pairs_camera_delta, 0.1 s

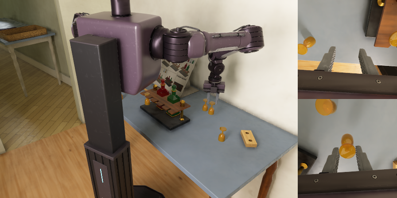R 359 15 1323, 4 87 49, 96 10 -25, 33. L -96 -84 1466, 2 87 49, 57 39 -72, 47. Base. Camera 780, -3 -87 -49

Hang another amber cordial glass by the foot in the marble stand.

R: position x=-50 y=+12 z=-30 rotation rx=-0.1 ry=+5.7 rz=+4.0 grip=-33 | L: position x=-43 y=-11 z=+35 rotation rx=+0.1 ry=+0.0 rz=+0.0 grip=+5 | base forward=+0 left=+0 turn_left=+0.0
